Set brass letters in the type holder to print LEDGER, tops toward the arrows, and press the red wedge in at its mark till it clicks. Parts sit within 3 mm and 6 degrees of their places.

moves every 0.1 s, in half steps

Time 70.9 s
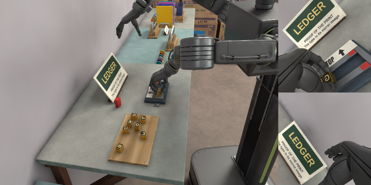C535 R482601508500600500400500492081t513490603i518589604m503590605r489590602l476588586e552559570 L514652468500600500599500484019t512477604i520446605m505445605r491464547l482465543e537575395

L503488497t499500500i500499500m500499500
L503476497t499501500
L501460494502496500500t500502500i500498500m500498500
L499450487502492500500t500502500i500498500m500498500e510462492
L489458467500476500500t500504500i500495500m500496500r500500501l500501501e512450492
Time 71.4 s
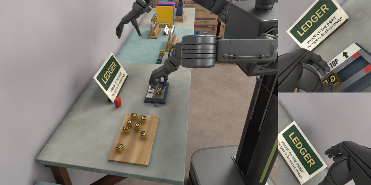C535 R482601507500600500400500492081t513490603i518589604m503590605r489590602l476588586e552560570 L514647467500600500599500486024t512480605i520444605m505443605r491464547l482465543e538572394

L476472440500458500500t501503500r500501503l500501502e514448491
L461490406500434500500r500503504l500502505e517448489
L449504377500416500500t501500500r500501505l500500504e518448492
L440510358500404500500l500500502e516456493
L438512350498396500500r500500503l501500501e513466495
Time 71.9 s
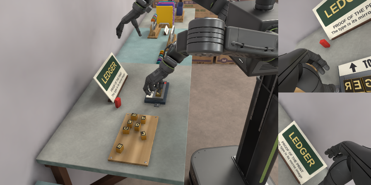C535 R482601508500600500400500492081t513490603i518589604m503590605r489590602l476588586e552560570 L506645449500600501596499529030t513482605i520440605m505440605r491466552l481466547e541562392

L437512347498394500500r500500502l500500501e509486488
L439514348498394502500r500500502e503496495
L440514352498398502500r500500502l500500501e499506494
L445514364498406502500l501500501e495518493
L458510391498424502500
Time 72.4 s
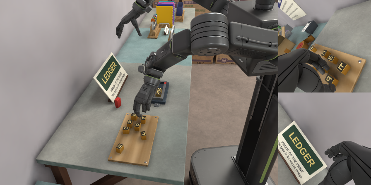C535 R482601507500600500400500492081t513490603i518589604m503590605r489590602l476588586e552559570 L493648420500600501554499584030t513482605i520440605m505440605r491466555l482467548e542560389

L472508422498446500500l500500501
L485504454498468500500l500500501
L494502478
hold
hold
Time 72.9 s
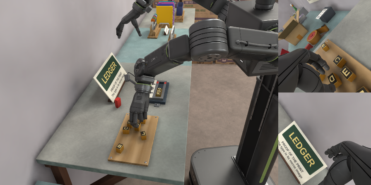C535 R482601507500600500400500492081t513490603i518589604m503590605r489590602l476588586e552559570 L489649410501600500532500595030t513482605i520440605m505440605r491466556l482467550e542563388

hold
hold
hold
L500508498
L500518498502502502500
L500524498
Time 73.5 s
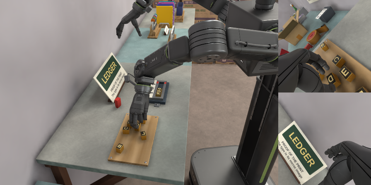C535 R482601507500600500400500492081t513490603i518589604m503590605r489590602l476588586e552559570 L489651410500600500532500595030t513482605i520440605m505440605r491466556l482467550e542564388

L500524498t500497500i500503500m500503500
L502516498t500494500i500506500m500505500
L502508500500500500500m500505500
Lt500495500i500506500m500505500
Lt500499500i500502500m500501500
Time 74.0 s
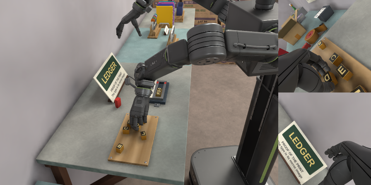C535 R482601507500600500400500492081t513490603i518589604m503590605r489590602l476588586e552559570 L489653410500600500533500595021t512478605i520444606m505444606r491466556l482467550e541566388

Lt501494498i499504499m500503499r500500499
Lt501488497i499505498m500505498r500500497l501500498
Lt502485495i499507497m500506497
Lt501486496i499507498
Li499508498m500507497r500500498l500500498
Lm500507498r500500498
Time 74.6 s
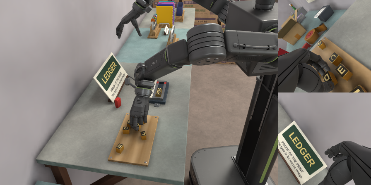C535 R482601507500600500400500492081t513490603i518589604m503590605r489590602l476588586e552559570 L489654410500600500533500595019t512477604i520445605m505444605r492466553l482467547e541566388

Lr500500498l500500498
hold
Lt502486496r500500498l500499498
hold
hold
L502488498i499507498r500499498l500499498
